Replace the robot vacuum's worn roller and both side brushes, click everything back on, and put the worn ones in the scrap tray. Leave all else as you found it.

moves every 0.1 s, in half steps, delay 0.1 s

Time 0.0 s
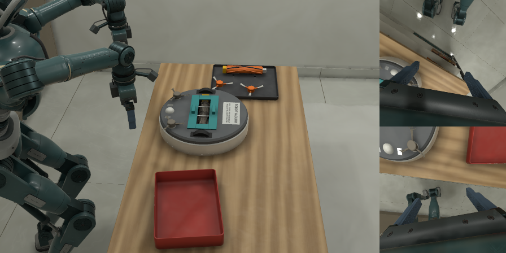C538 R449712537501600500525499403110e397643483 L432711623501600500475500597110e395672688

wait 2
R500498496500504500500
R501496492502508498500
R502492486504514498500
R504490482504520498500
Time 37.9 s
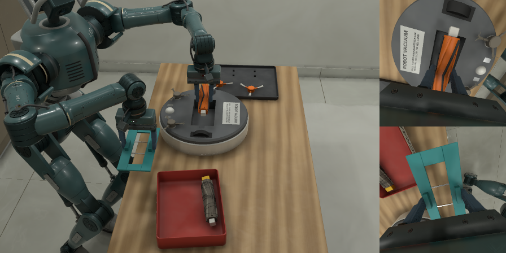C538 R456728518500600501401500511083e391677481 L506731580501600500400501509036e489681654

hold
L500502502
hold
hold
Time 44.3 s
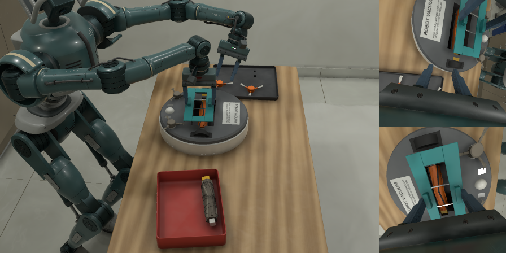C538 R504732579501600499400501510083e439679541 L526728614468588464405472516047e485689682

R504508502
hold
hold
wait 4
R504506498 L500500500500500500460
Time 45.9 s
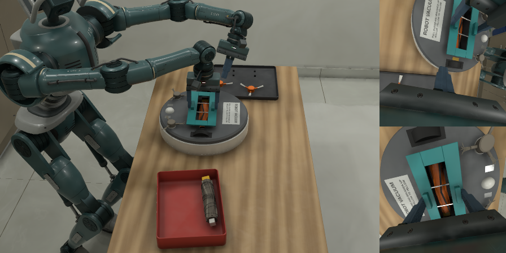C538 R506737579497600500401497510083e441682547 L526728614469588464405473516000e485689682

hold
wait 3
L504502496
hold
L504502498
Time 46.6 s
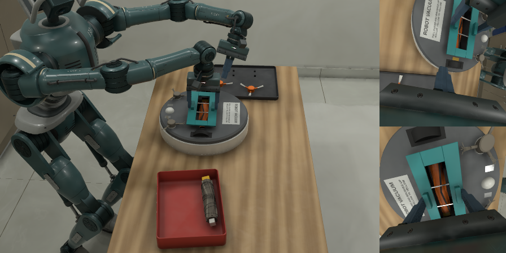C538 R506737579497600500401497510083e441683547 L526728614469588464405473516000e485689682

hold
hold
R506520499
R506506499
R504492498
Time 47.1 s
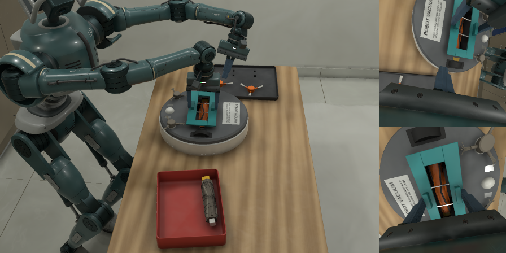C538 R506737579498600500401498510083e441683547 L526728614469588464405473516000e486689682

R504482498
R500482500
R500492500
hold
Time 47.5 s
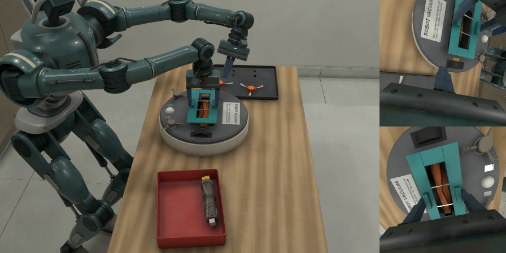C538 R507734579501600500401501511083e440681544 L526728614469588464405473516000e486689681

hold
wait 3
R500514502
R500526502
R500528500
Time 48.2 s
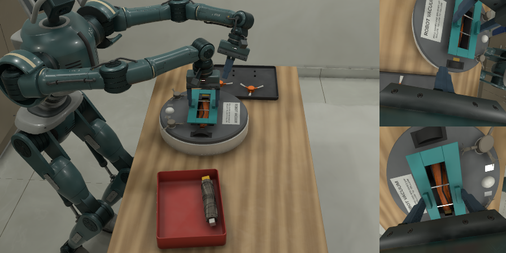C538 R507735579501600500401501511083e440681545 L526728614469588464405473516000e486689682

R500522500
R500518500500500498500
R500512500
R500508500
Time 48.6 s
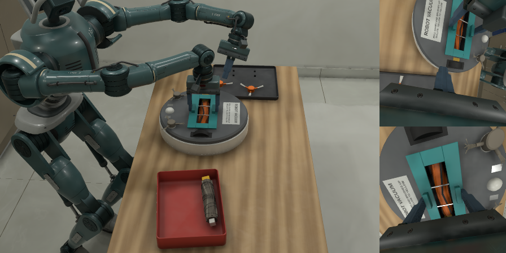C538 R507740579501600500401501511083e440684544 L526728614469588464405472516000e486689682

R500508500
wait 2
R500516500
R500526500
R500534500
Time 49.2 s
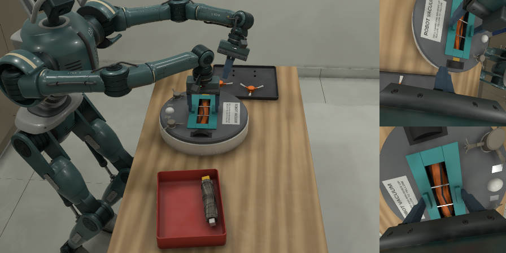C538 R507740579501600500401501511083e440684544 L526728614469588464405473516000e486689682

R500540502
R500546502
R500550502
hold
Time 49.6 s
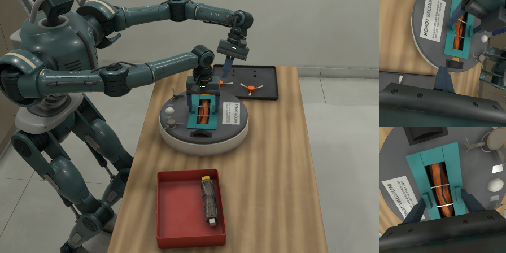C538 R507741579501600500401501511083e441684545 L526728614469588464405473516000e486689682

R500548502
R500536502
R500522502
R500508502
R500498502
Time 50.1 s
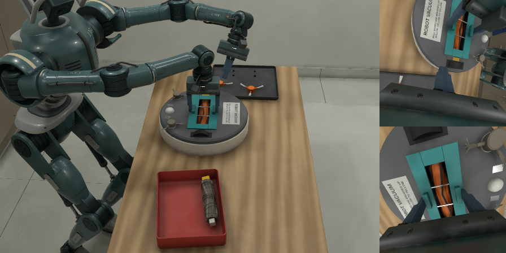C538 R507741579501600500401501511083e440684544 L526728614469588464405473516000e486689682

R500494502
hold
hold
R500494502500500500510
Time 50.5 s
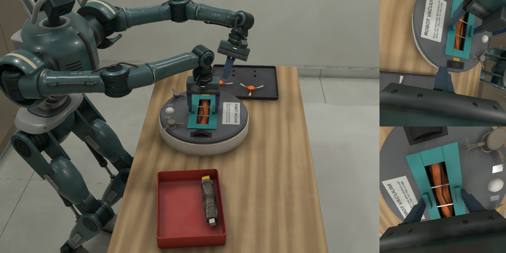C538 R507741579501600500401501511083e440684544 L526728614469588464405472516000e486689682

hold
hold
R500502498
R500496498
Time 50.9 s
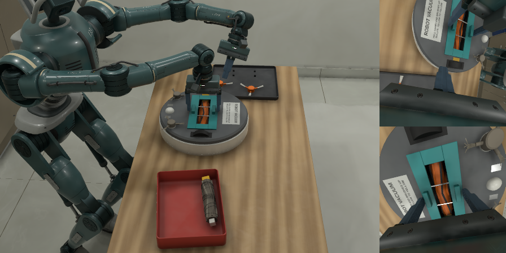C538 R507740579501600500401501511093e440683544 L526728614469588464405473516000e486689682

R498484500
R489470511500492500500
R473462527500482500500
R457468542500474500500
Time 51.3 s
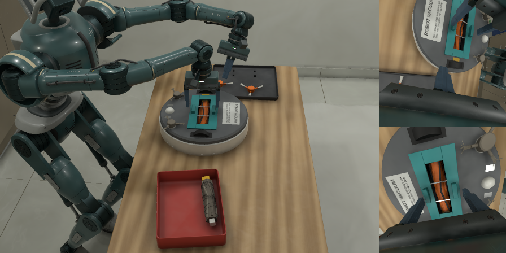C538 R505735581501600500400501507093e440681544 L526728614469588464405472516000e486689682

R448480549500470500500
R446490552500466502500 L497502494
R446496554500466502500 L488506483
R448500553500468502500 L476510463
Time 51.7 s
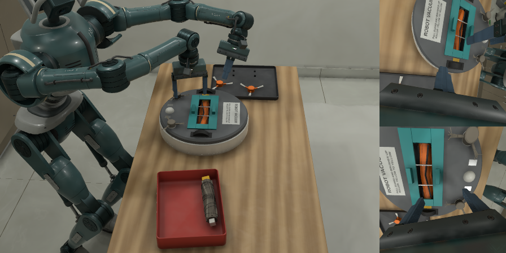C538 R494731592501600500402501483093e439678541 L526728613469588464405472516000e486689681

R450500549500470500500 L464514444
R459500540500474500500 L462514442500502500500
R471500529500482502500 L471510457
R484500516500490502500 L484506476
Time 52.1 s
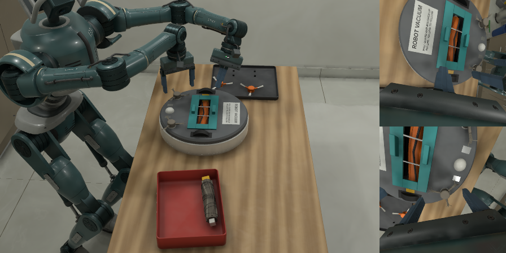C538 R485731602501600500407501463093e439677542 L518731602468588464405472516000e486691679

L495502491
L498500498
Le500492502
hold
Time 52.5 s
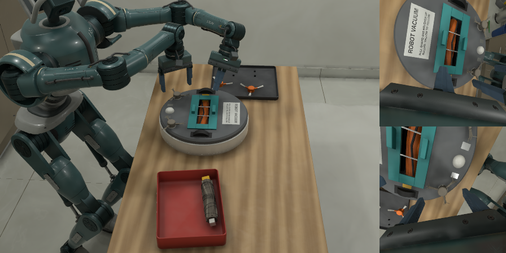C538 R483731603500600500408500460093e439677543 L517731600468588464405472516000e487691678

hold
hold
R500500500
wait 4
L498500500
hold
hold
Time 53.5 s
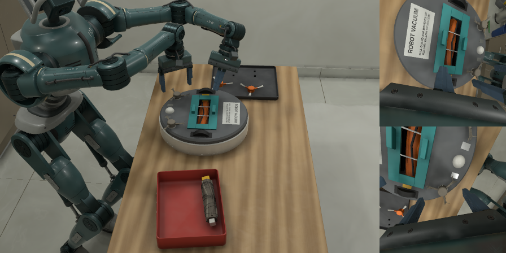C538 R483731603500600500408500460093e439677543 L517731600468588464405472516000e487690678

hold
R500516500500500500460 L496510502
R500532500500500500460 L490518503500498500500
R500538500500500500460 L490528503
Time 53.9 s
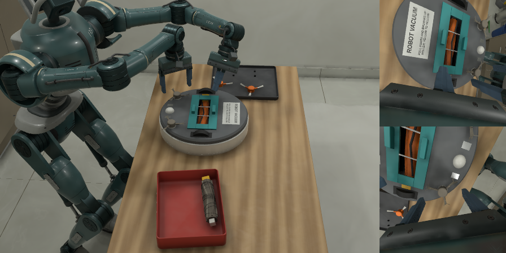C538 R483733603500600500408500460086e440677543 L516733600468588464405472516000e486691679

R500534500500500500465 L492534501498498500500
R500520500 L496534502
R500506502 L500530502
L500528502
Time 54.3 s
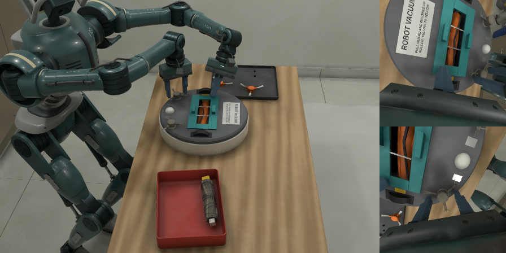C538 R483739603500600500408500460050e440681543 L515738600469587462405473515000e486693681

L500536502
R504502498
L500538502
hold
hold
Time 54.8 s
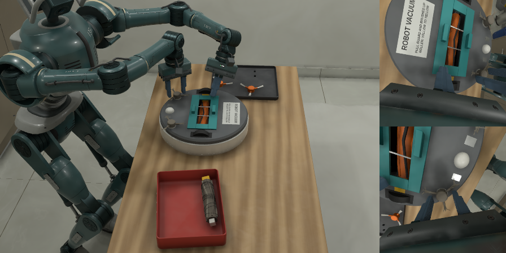C538 R483739603501600500408501460046e440681543 L515738600470587461405474516000e485694681

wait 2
R508502499
hold
R506504499
hold
